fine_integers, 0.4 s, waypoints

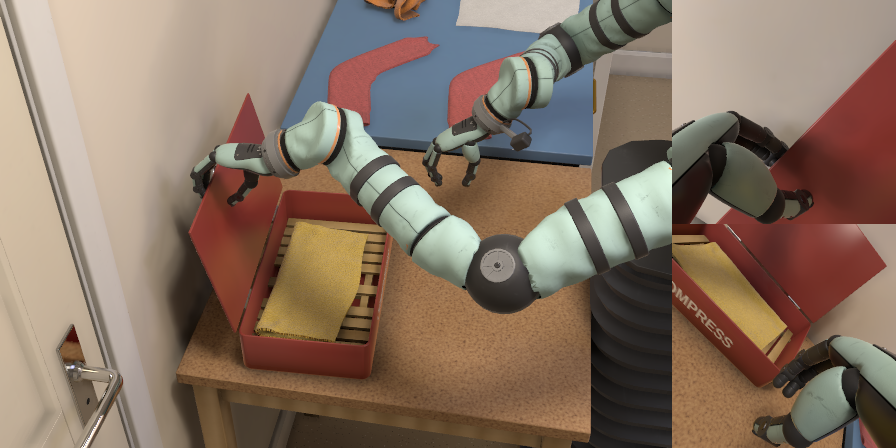R 398 -43 142, 0 0 -100, 100 6 0, 30, tips 13 18 105, 18 60 105, 3 61 105. L 700 184 250, 43 2 -90, -90 -5 -43, 26, tips 13 -20 104, 18 -59 106, 4 -59 105. Base. Camera 303 1125 1039, 18 -74 -65, -98 -21 -4
39785,-4283,14229,21517,22869,63,3027,1294,1785,10475,1754,6038,10520,328,6105,10541,69990,18358,25049,-20321,19132,-4303,2594,1296,-2039,10428,1754,-5901,10597,356,-5885,10499,0,0,0

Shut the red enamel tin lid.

39783,-4280,14230,21517,22867,69,3024,1314,1749,10472,1757,6048,10480,370,6189,10464,61923,17929,24747,-20019,18870,-4678,2623,1307,-1973,10434,1753,-5870,10495,352,-5906,10503,-3,-4,0
